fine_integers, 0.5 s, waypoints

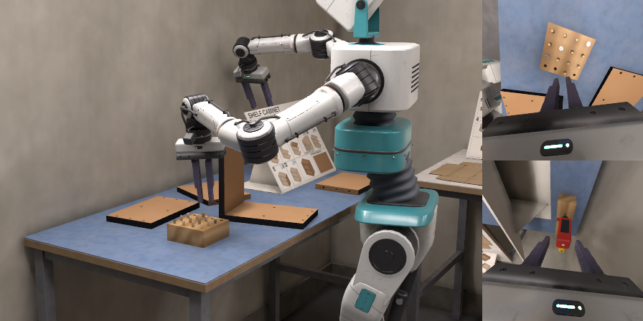R 562 -567 247, -12 -49 -86, 97 -24 0, 66. L 451 250 99, -4 -13 -99, 97 23 -7, 18. Base. Camera -289 1996 605, 34 -92 -21, -94 -34 0
56151,-56680,24659,21746,16988,-5894,6564,45147,24969,9941,19040,24280,-1926,1780,0,0,0

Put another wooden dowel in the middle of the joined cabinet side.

56134,-56704,24639,21750,16982,-5876,6564,45246,25982,8652,22337,22066,-25,1780,-9,-1,1
